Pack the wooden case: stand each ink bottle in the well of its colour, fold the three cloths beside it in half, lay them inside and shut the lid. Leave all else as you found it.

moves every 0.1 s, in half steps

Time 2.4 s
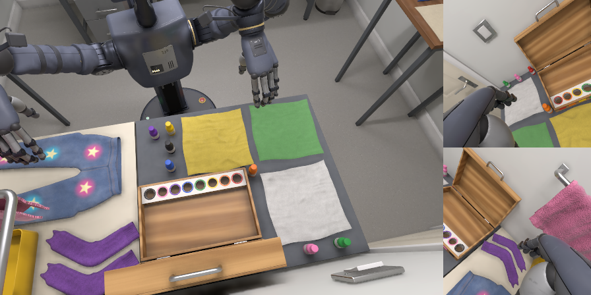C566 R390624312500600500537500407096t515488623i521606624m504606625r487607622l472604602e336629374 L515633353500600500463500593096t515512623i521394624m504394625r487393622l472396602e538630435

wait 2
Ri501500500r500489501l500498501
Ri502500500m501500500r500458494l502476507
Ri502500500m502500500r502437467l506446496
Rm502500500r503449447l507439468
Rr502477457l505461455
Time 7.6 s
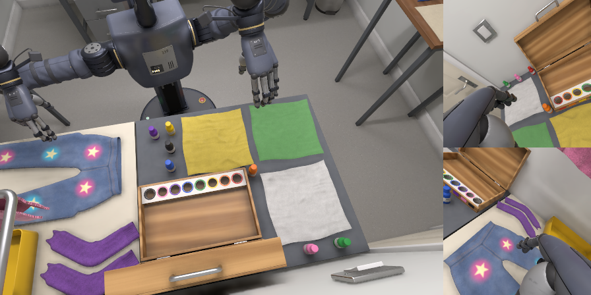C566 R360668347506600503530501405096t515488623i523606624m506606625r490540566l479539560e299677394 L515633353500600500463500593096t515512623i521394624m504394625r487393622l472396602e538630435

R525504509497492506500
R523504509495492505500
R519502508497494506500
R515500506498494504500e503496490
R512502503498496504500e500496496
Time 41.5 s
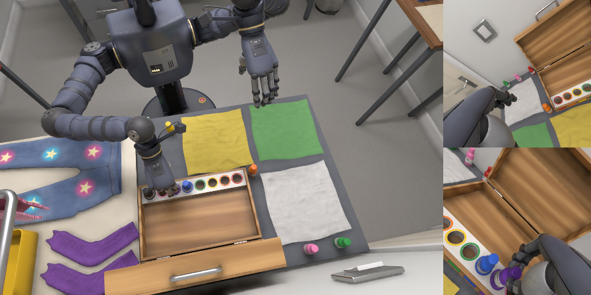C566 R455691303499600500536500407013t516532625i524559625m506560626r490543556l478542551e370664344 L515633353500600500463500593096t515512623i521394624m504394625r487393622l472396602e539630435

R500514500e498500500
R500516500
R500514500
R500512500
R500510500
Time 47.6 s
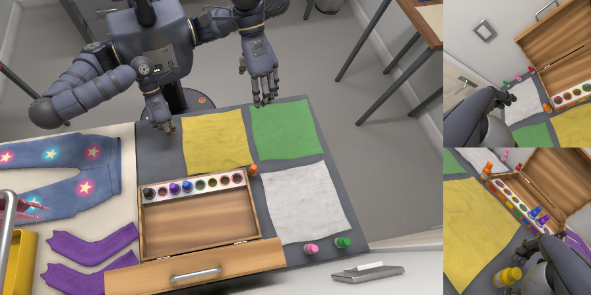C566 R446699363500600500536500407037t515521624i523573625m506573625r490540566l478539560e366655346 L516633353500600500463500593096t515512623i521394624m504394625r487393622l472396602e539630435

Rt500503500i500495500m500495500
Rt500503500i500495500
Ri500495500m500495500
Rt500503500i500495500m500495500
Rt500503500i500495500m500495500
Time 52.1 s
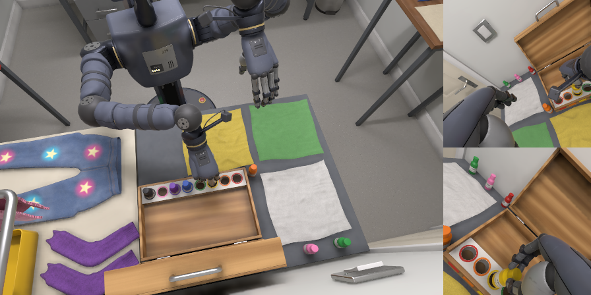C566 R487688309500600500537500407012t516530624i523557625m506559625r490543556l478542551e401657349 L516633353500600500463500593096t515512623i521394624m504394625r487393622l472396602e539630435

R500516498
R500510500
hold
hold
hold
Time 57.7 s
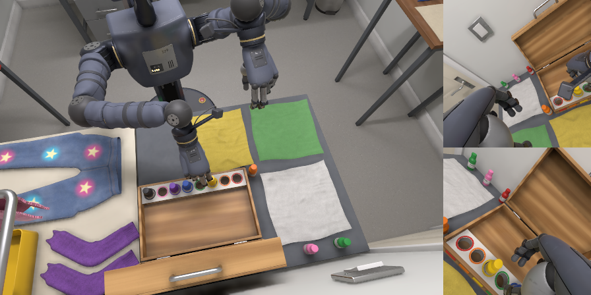C566 R479684312498600502537502407038t515520625i524573625m506573625r490540566l478539559e393654348 L516639349500600500464500593048t515485624i524422625m506422625r490460566l479461559e540632433

R437482523500500500500 L505528478t500499500
R437484521 L505532478500502500500t500490499i499505500m500506499r500500498l500500499
R437486521 L505534476t500497500i500502500m500502500r500501500l499500500
R437484523500500500500 L505536474500502500500t500501500i500499500m501499500r500500501l500500501
R437484523 L505538472t500504500r500500501l500500501
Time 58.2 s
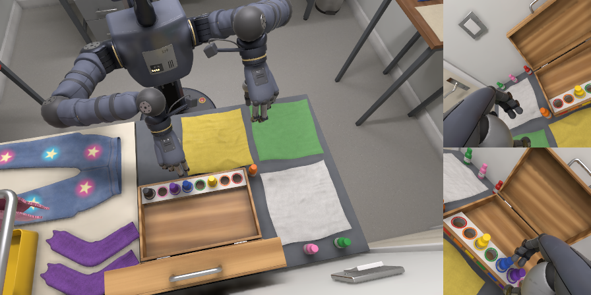C566 R462680318499600501536502407038t515520625i524573625m506573625r490540566l478539559e375653346 L518648343500600500466500594040t515480624i524425625m506425625r490460566l478461559e541636430

R437484523 L506542470500502500500
R437486521e439494509 L506542468
R437486521500500500500 L508544467498504500500e501516488
R437484523 L506546466
R437484523 L506546466500502500500
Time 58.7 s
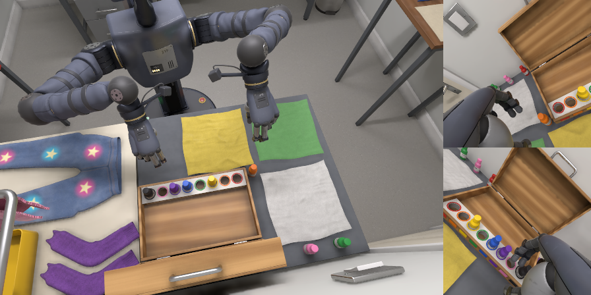C566 R444676324499600501536501407038t515520625i524573625m506573625r490540566l478539559e358652349 L519660334500600500468500595044t515483624i524424625m507423625r490460566l478461560e542641426

R437482521 L506546466500502500500
R437484521 L508548467
R439484523500498500500 L508548467500502500500
R439484523 L508548469500504500500
R437486521500500500500 L506548470
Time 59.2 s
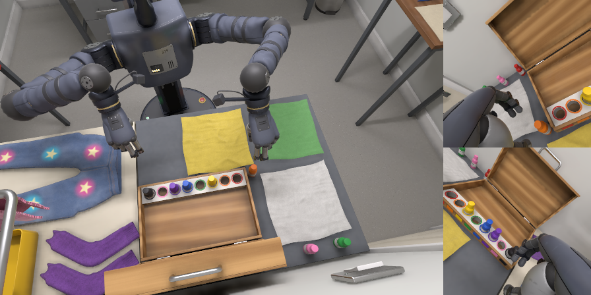C566 R427671330500600500537500407038t515520625i524573625m506573625r490540566l478539559e343654353 L521673325500600500471500596044t515483624i524424625m507423625r490460566l478461560e542648421

R439486521 L505550476e501518490
R443486521 L502548482e504518497
R449486518 L503544488498502500500e506518497
R456488517500500500500 L503542492e508520499
R462490514 L503536494500500500500e504512498
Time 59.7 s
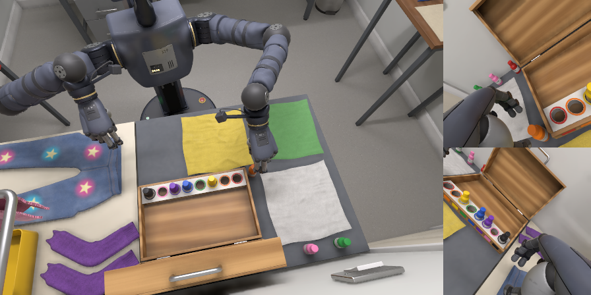C566 R413668335500600500537500407038t515520625i524573625m506573625r490540566l478539559e331656360 L522685320500600500472500596044t515483624i524424625m507423625r490460566l478461560e543653419

R466492512 L500530498e504512498
R475494509 L500522500e504510500
R485496506 L502514498
R492496503 L502508498
hold
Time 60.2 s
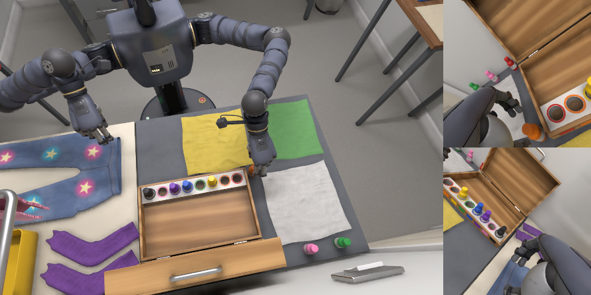C566 R407666337500600500537500407038t515520625i524573625m506573625r490540566l478539559e327657362 L523691320500600500471500596044t515483624i524424625m507423625r490460566l478461560e543655418

hold
hold
L500506500
L500514500
L500520502
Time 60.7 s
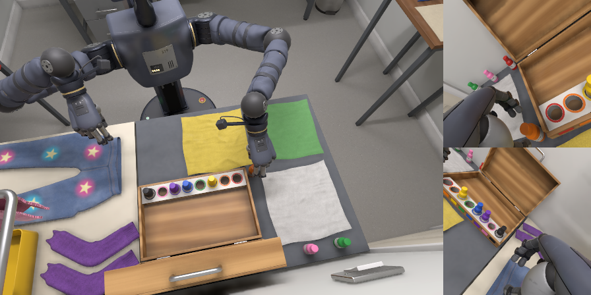C566 R406666337500600500537500407038t515520625i524573625m506573625r490540566l478539559e326657363 L523693320500600500471500596044t515483624i524424625m507423625r490460566l478461560e544656418

L502522502
L502522500
L500520500
L500518500
L500514500
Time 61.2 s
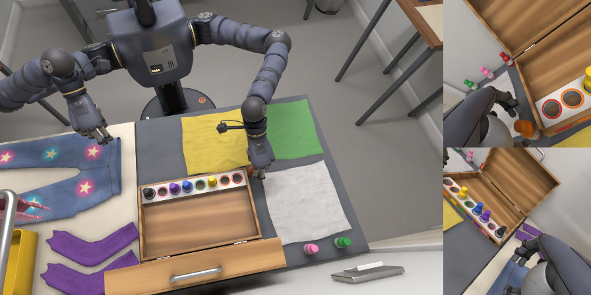C566 R406666337500600500537500407038t515520625i524573625m506573625r490540566l478539559e327657362 L523698320500600500471500596044t515483624i524424625m507423625r490460566l478461560e545659419

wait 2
R500500500
hold
L500500500t500496500i500504500m500504500
Lt500495500i500505500m500505500
Li500505500m500505500
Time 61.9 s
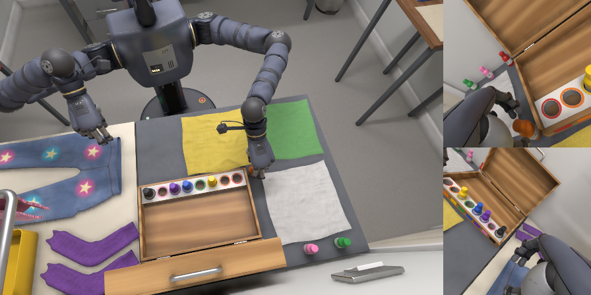C566 R406666337500600500537500407038t515520625i524573625m506573625r490540566l478539559e327657362 L523699320500600500471500596038t515480624i524427625m507427625r490460566l478461560e545659419

Lt500496500i500505500m500505500
Lt500497500i500505500m500505500
Lt500497500i500505500m500505500
Lt500497500i500505500m500505500
Lt500497500i500505500m500505500
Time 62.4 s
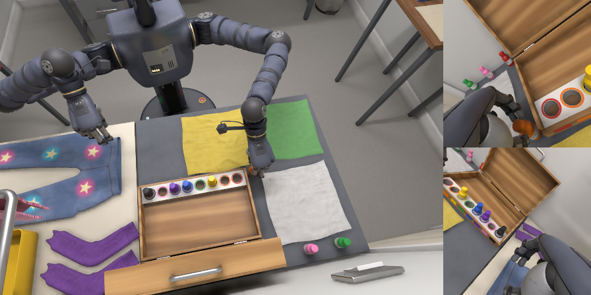C566 R406666337500600500537500407038t515520625i524573625m506573625r490540566l478539559e327657362 L523699320500600500471500596025t515475624i524435626m507435625r490460566l478461560e545659419

Lt500497500i500505500m500505500
Lt500496500i500505500m500505500
Lt500496500i500506500m500505500
Lt500496500i500506500m500505500
Lt499501500i500506500m499500500
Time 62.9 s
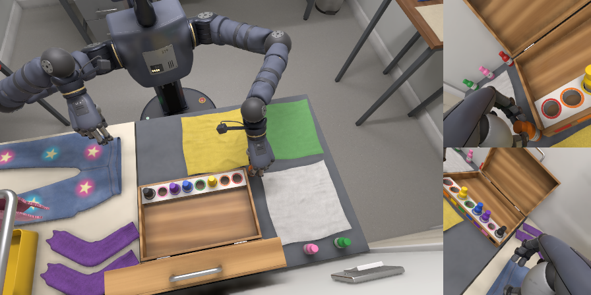C566 R406666337500600500537500407038t515520625i524573625m506573625r490540566l478539559e327657362 L523699320500600500471500596015t515472624i524442626m507440626r490460566l478461560e545659419

Lt500497499i500502499m499502499
Lt500491498i499503498m499504498r500500498l501500499
Lt501485496i499504498m500507497r500500497l501500497
Lt501489498m500505498r500500497
Lm500506498r500500497l501500497
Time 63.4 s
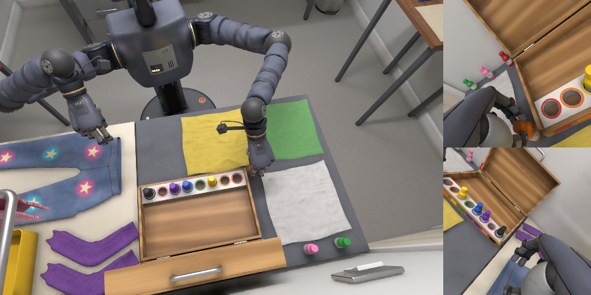C566 R406666337500600500537500407038t515520625i524573625m506573625r490540566l478539559e327657362 L523699320500600500471500596013t515470624i524443625m506441626r490460564l479461557e545659419

Lt501490497r500500497l501500497
Lt501489497r500500497
Li498505498m500506497r500500497l500500498
L500498500i498506498m500507497r500500497l500500498
L500488500t501488497l500500498
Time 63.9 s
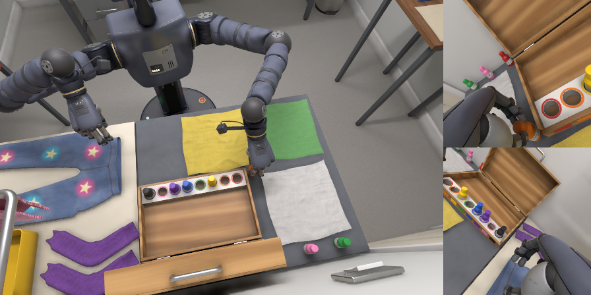C566 R406666337500600500537500407038t515520625i524573625m506573625r490540566l478539559e327657362 L523699320500600500471500596013t515470624i523443625m506441626r490460559l479461554e545659419

L500476502r500499498l500499498
L500458502
L498446500
L494442497t501487497r499499499l500499499e485470494
L487446494t502487496e481468492
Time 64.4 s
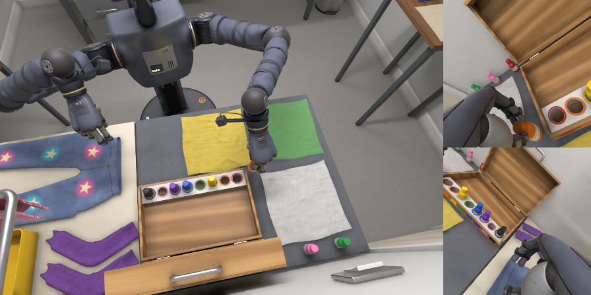C566 R407666337500600500537500407038t515520625i524573625m506573625r490540566l478539559e327657362 L522686320500600500471500596013t515470624i523443626m507441626r490459557l478459551e543654418

L473460491t502486496r500499499l500499499
L461476487m499508497r500498499
L450488482t501486496i499507497
L442494477m499508496
L436500476
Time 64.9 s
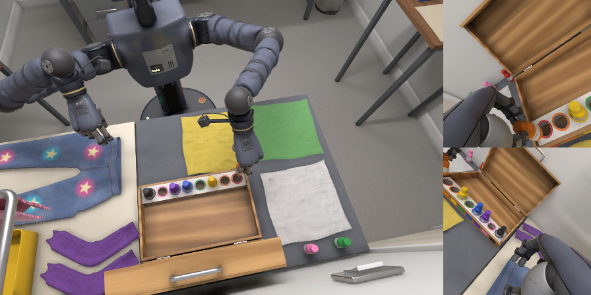C566 R406666337500600500537500407038t515520625i524573625m506573625r490540566l478539559e327657362 L509681315500600500471500596013t516470624i524443625m506442625r490457556l478459551e536650412

L438502478
L448510482e469494476
L459518485
L475528491
L488534497
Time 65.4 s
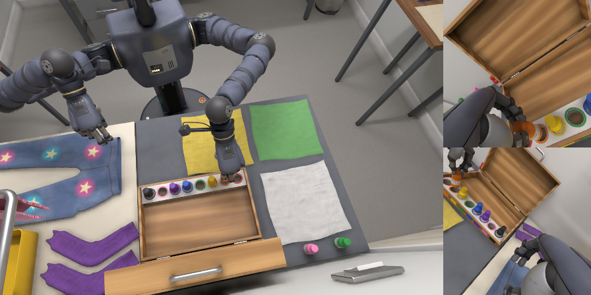C566 R406666337500600500537500407038t515520625i524573625m506573625r490540566l478539559e327657362 L498686311500600500471500596012t516470624i524443625m506442625r490457556l478459551e528650406

L498530500
L500520500
L500510500
hold
hold
hold
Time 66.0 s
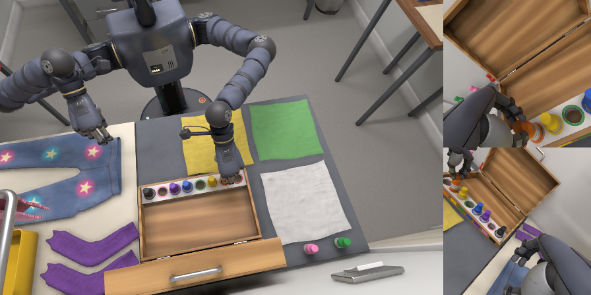C566 R406666337500600500537500407038t515520625i524573625m506573625r490540566l478539559e327657362 L498690311500600500471500596012t516470624i524443625m506442625r490457556l478459551e529652405

L502500496502500502500
L503500494505500505500
L502502496
L502504498
L502506500
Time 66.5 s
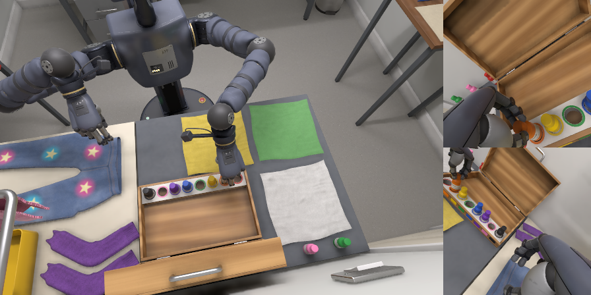C566 R406666337500600500537500407038t515520625i524573625m506573625r490540566l478539559e327657362 L498691310498600503472497596012t516470624i524443625m506442625r490457556l478459551e529653404

L500510500t500486496m500507497
L500514500
L500514500
L500514502
L500514502
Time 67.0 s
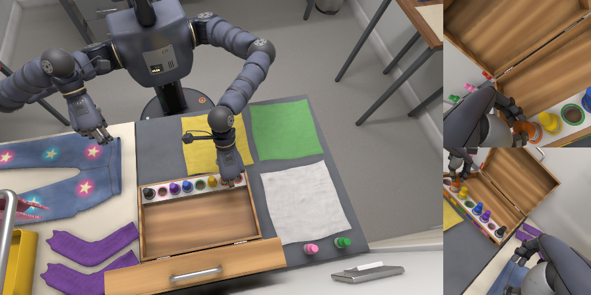C566 R406666337500600500537500407038t515520625i524573625m506573625r490540566l478539559e327657362 L498694310498600502471497596013t516470624i524443625m506442625r490457556l478459551e529655404

L500512500
L500510500
L500508500
L500504500
L500502500
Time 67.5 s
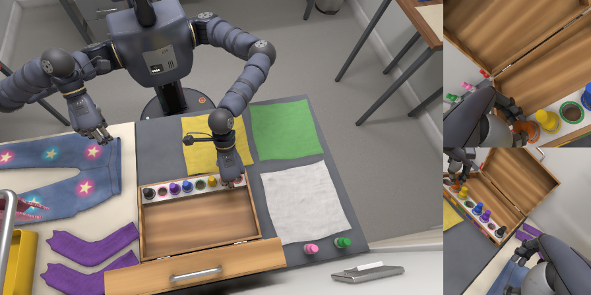C566 R406666337500600500537500407038t515520625i524573625m506573625r490540566l478539559e327657362 L498697310498600502471497596012t516470624i524443625m506442625r490457556l478459551e530656404

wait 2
Lt500493498i499503499m500504498
Lt500499500i500501500m500501500
Lt500501500i500498500m500498500
Lt500502500i500497500m500497500
Lt500503500i500496500m500496500
Lt500508500i500489500m500490500r500501502l500501501
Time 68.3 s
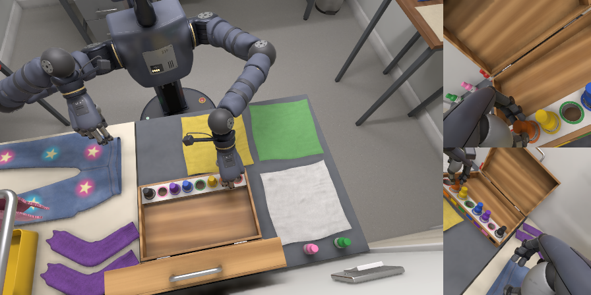C566 R406666337500600500537500407038t515520625i524573625m506573625r490540566l478539559e327657362 L498697310498600502471497596019t515473624i524440625m506438625r490457556l478459551e530656404

Lt500509500i500487500m500488500r500503503l500502505
Lt500506500r500502506l501502505
Lt500501500r500501504l501502504
Ll501500504
Lr500500502
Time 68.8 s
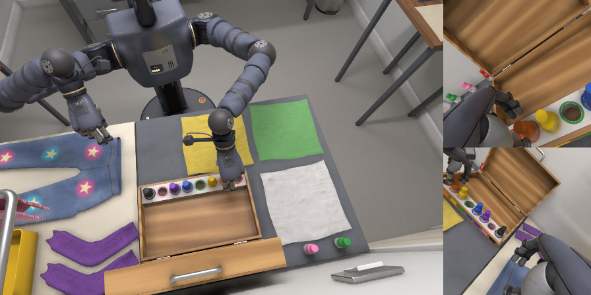C566 R406666337500600500537500407038t515520625i524573625m506573625r490540566l478539559e327657362 L498697310498600502471497596038t515480625i524427625m506427625r490460562l479461557e530656404

Lr500500502l500500503
Lr500500502
Lr500500502l500500501
Lr500500502
R500496500e498490504 L500494500r500500502e500488502
R500482500e498478504 L500482500e500476502
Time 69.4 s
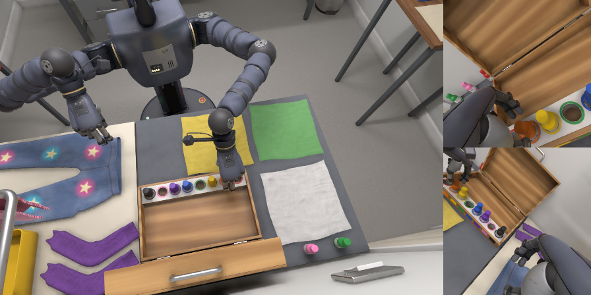C566 R406665337500600500537500407038t515520625i524573625m506573625r490540566l478539559e326656363 L498696310498600502471497596038t515480625i524427625m506427625r490460566l479461560e530655404

R500466502e498466502 L500466502e500464500
R500454502e502458500 L500454502e500458500
R500450500e502454498 L500450500e498456500
R500450500e502454498 L500452500e498456500
R500456500e500456500 L500456500e500456500
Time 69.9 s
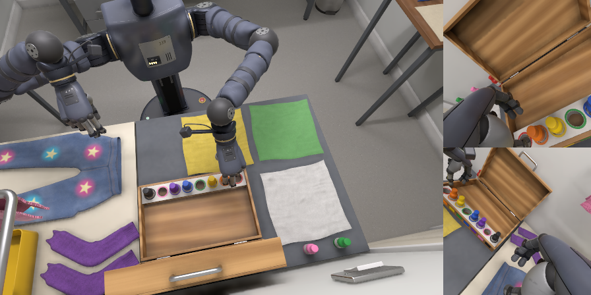C566 R406652337500600500537500407038t515520625i524573625m506573625r490540566l478539559e327645363 L498684310498600502471497596038t515480625i524427625m506427625r490460566l479461560e529644404

R500464500e498460502 L500464500e502460500
R500478500e496470502 L500478500e502470500
hold
L500500500
R500500500
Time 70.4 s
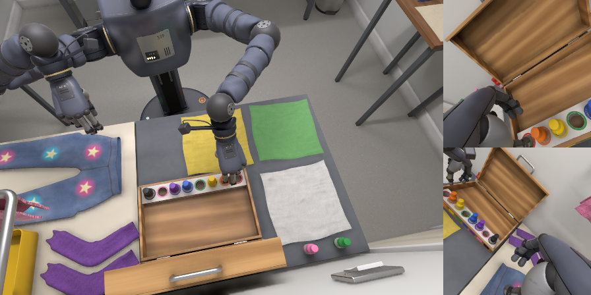C566 R406649337500600500537500407038t515520625i524573625m506573625r490540566l478539559e326639363 L498680310498600503471497596038t515480625i524427625m506427625r490460566l479461560e530638404

hold
hold
B500500502
B500500507
B500500515
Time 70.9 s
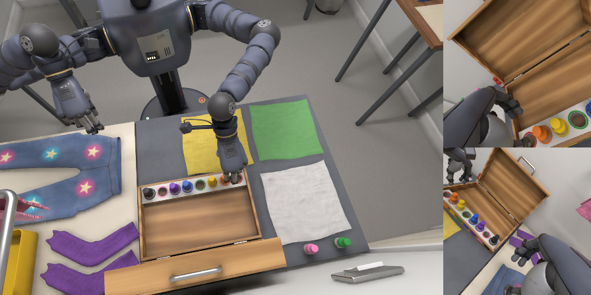C566 R408649337500600500538500408038t515520625i524573625m506573625r490540566l478539559e327639362 L500680311498600502470497595038t515480625i524427625m506427625r490460566l479461560e530638405

B500500524
L504500502 B500500532
R504498500 B500500540
B500500547
R502500500 L502498500 B500500554
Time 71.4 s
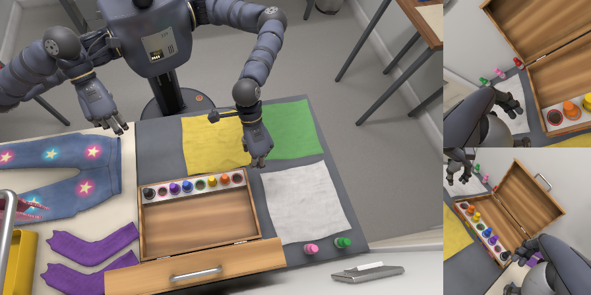C566 R424649336500600500549500413038t515520625i524573625m506573625r490540566l478539559e341639351 L518680322498600502459497591038t515480625i524427625m506427625r490460566l479461560e537638420

L502498502 B500500560
L502500502 B500500566
L502500502 B500500571
R502498502 B500500574
B500500577
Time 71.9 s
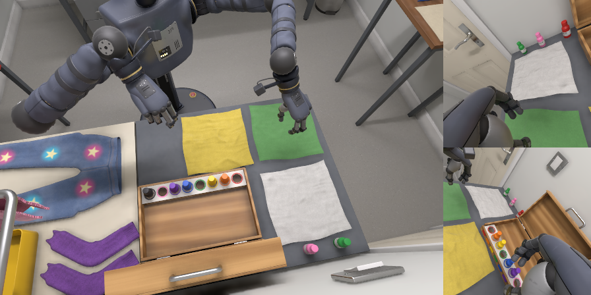C566 R459649342500600500572500430038t515520625i524573625m506573625r490540566l478539559e371639334 L554680355497600501435497576038t515480625i524427625m506427625r490460566l479461560e544638450

B500500580
B500500582
B500500583
B500500583
B500500582
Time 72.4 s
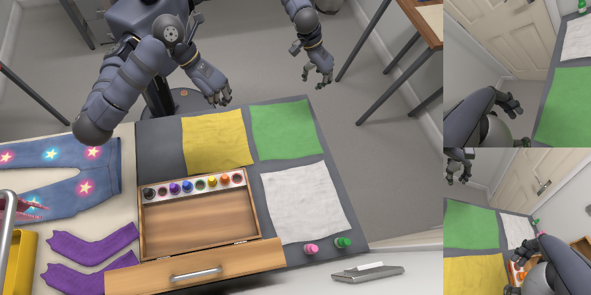C566 R491649357500600500588500453038t515520625i524573625m506573625r490540566l478539559e413639325 L578680396497600501416497555038t515480625i524427625m506427625r490460566l479461560e541638488

B500500579
B500500576
B500500573
B500500569
B500500563
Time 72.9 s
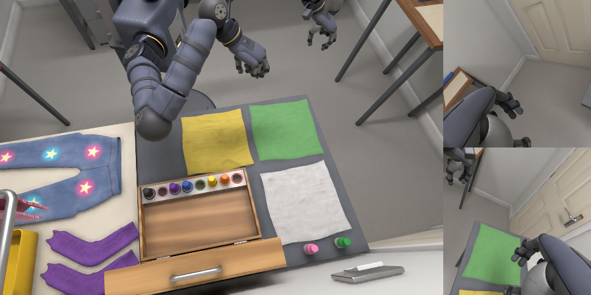C566 R519649383500600500598500482038t515520625i524573625m506573625r490540566l478539559e452639328 L591680447497600499404497527038t515480625i524427625m506427625r490460566l479461560e529638521

B500500557
B500500551
R498500498 B500500544
L500500498 B500500536
B500500528
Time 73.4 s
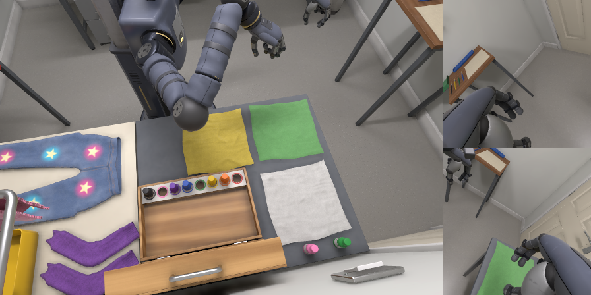C566 R531649399500600500600500498038t515520625i524573625m506573625r490540566l478539559e476639335 L591680474497600499401497511038t515480625i524427625m506427625r490460566l479461560e517638539

B500500521
L498498498 B500500512
R498500498 L498498496
hold
L500500498
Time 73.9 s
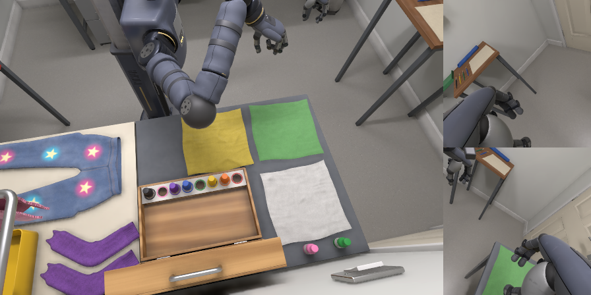C566 R533649403500600500600500502038t515520625i524573625m506573625r490540566l478539559e481639338 L591679480497600499400497507038t515480625i524427625m506427625r490460566l479461560e513638543

hold
hold
hold
hold
B501500500
B508500500
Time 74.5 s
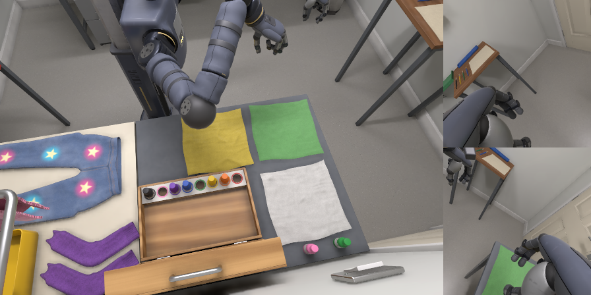C566 R533649403500600500600500502038t515520625i524573625m506573625r490540566l478539559e481639337 L591680480497600499400497507038t515480625i524427625m506427625r490460566l479461560e514638542

B520500500
B532500500
B543500501
B552500501
B558500501
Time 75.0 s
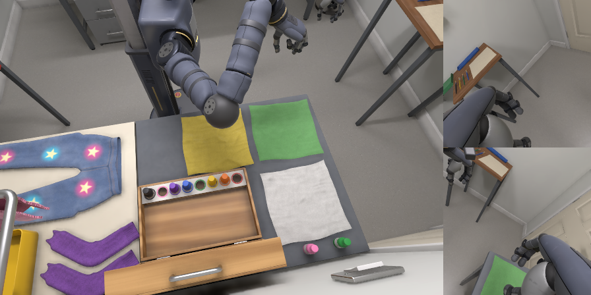C566 R548648404500600500600500502038t515520625i524573625m506573625r490540566l478539559e499639338 L606679480497600499400497507038t515480625i524427625m506427625r490460566l479461560e532638543

B562500500
B565500500
B564500500
B561500501
B556500501
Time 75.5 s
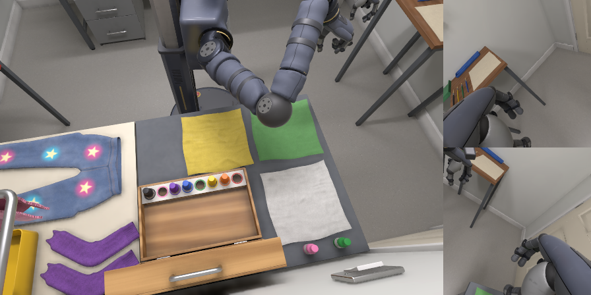C566 R586649405500600500600500502038t515520625i524573625m506573625r490540566l478539559e534639339 L644680481497600499400497507038t515480625i524427625m506427625r490460566l479461560e566638544

B548500500
B538500500
B527500500
B515500500
B505500499
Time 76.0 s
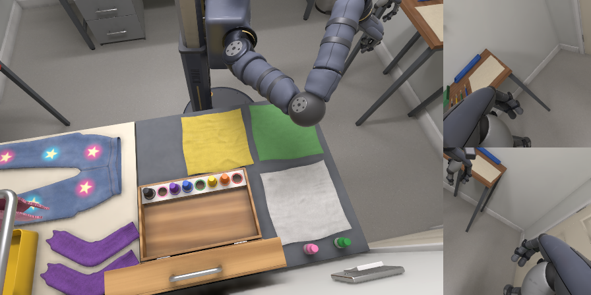C566 R605649405499600500600501502038t515520625i524573625m506573625r490540566l478539559e553639339 L663680482497600499400497507038t515480625i524427625m506427625r490460566l479461560e585638544

B500500495
B499500489
B500500481
B500500475
R500500498 L500500496 B500500469
